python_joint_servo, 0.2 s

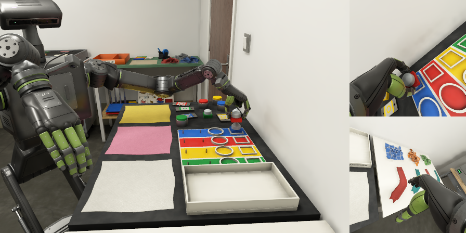R joints 95 41 -66 102 -113 97 -126, 528 -172 230, 0 0 -100, 100 0 0, 96, tips 15 -12 123, 21 106 124, 4 106 125, -13 107 122, -28 104 102. L joints 52 57 -25 80 38 -87 37, 557 528 93, 1 2 -100, -80 -60 -2, 39, tips 15 -19 124, 23 -72 125, 6 -72 125, -10 -43 56, -22 -41 51. Torso joints 346. Base. Camera 978 -369 494, -60 70 -38, 77 64 -2
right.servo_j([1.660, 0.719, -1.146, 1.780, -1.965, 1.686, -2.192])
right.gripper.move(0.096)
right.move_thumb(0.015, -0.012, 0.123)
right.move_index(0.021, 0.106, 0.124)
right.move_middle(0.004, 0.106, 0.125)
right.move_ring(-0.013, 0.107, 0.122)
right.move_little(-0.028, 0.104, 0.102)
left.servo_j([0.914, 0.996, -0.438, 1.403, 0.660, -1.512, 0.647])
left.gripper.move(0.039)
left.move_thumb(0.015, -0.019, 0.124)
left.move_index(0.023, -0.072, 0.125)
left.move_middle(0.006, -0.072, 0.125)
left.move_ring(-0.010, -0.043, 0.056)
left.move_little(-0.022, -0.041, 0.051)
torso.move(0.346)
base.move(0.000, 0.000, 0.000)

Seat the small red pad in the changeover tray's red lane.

left.servo_j([0.995, 0.897, -0.490, 1.340, 0.571, -1.549, 0.696])
left.gripper.move(0.024)
left.move_thumb(0.016, -0.033, 0.122)
left.move_index(0.023, -0.065, 0.124)
left.move_middle(0.006, -0.066, 0.123)
left.move_little(-0.021, -0.041, 0.051)
